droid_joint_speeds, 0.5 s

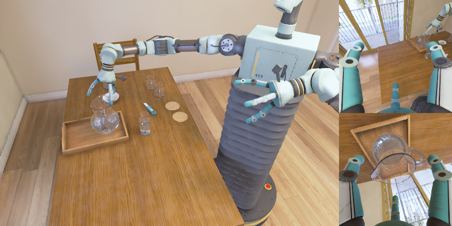R joints 20 77 -7 57 -128 92 114, 400 -757 253, 32 -6 -94, 94 14 31, 142, tips 0 -82 146, 71 41 146, -71 41 147. L joints 75 36 -53 141 -146 77 -42, 432 -22 519, 50 -79 -35, -70 -61 39, 142, tips 0 82 147, 71 -41 147, -71 -41 147. Torso joints 458. Camera 1119 88 1012, -66 -39 -64, -52 86 0

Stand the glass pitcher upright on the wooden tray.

[-1.07, 0.06, 1.11, 0.42, -0.05, 0.17, 0.18, 0.00, 0.000, 0.000, 0.000, 0.000, 0.000, 0.000, 0.000, 0.000, 0.000, 0.00, 0.00, 0.00, 0.00, 0.00, 0.00, 0.00, 0.00, 0.000, 0.000, 0.000, 0.000, 0.000, 0.000, 0.000, 0.000, 0.000, 0.000]
